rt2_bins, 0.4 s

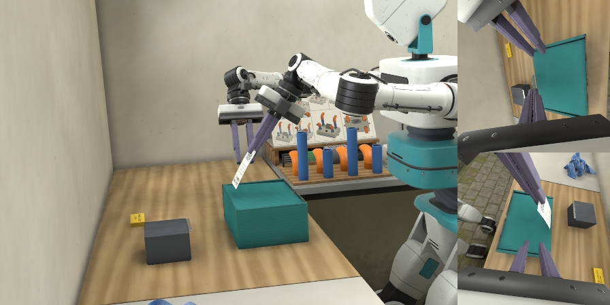R 559 -90 180, 2 50 -87, 100 3 4, 27. L 550 23 229, 57 2 -82, -82 -3 -57, 0. Base. Camera 774 1655 568, -9 -97 -20, -99 11 -7

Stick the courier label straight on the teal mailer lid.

0 128 128 128 128 128 128 202 109 127 98 128 128 128 255 128 128 128
